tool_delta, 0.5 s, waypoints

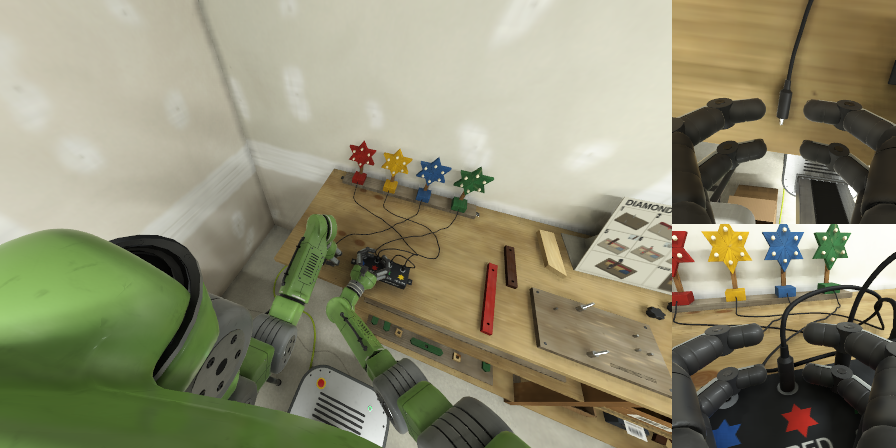R 163 735 437, 59 -2 81, 81 0 -59, 28, tips 18 -22 131, 18 22 130, -18 22 130, -18 -22 130. L -47 758 437, -2 98 18, 95 7 -30, 26, tips 18 21 131, 18 -21 131, -18 -22 131, -18 21 131. Base. Camera 804, 0 78 62, 100 0 0

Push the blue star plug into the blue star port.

R500500500500500500498t500501500i500500501m500499500r500501500 L518503544490482513500t500501500i500500500m500500501r500500500 B500500500
